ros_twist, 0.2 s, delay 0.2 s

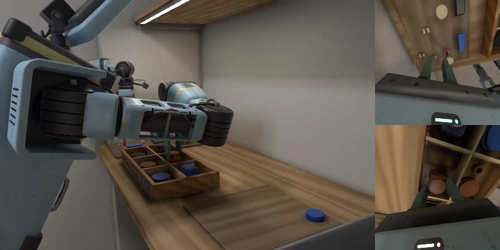R 475 -19 70, -1 0 -100, -97 -26 1, 48. L 491 353 154, 0 0 -100, -64 -77 0, 24. Base. Camera -84 -843 358, 59 78 -19, 79 -61 -4

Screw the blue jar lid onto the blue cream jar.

right_twist: {linear: {x: 0.006, y: -0.135, z: 0.094}, angular: {x: 0.00, y: -0.01, z: 0.93}}
right_gripper: {position: 0.048}
left_twist: {linear: {x: 0.000, y: 0.000, z: 0.000}, angular: {x: 0.00, y: 0.00, z: 0.00}}
left_gripper: {position: 0.024}
cmd_vel: {linear: {x: 0.000, y: 0.000}, angular: {z: 0.00}}
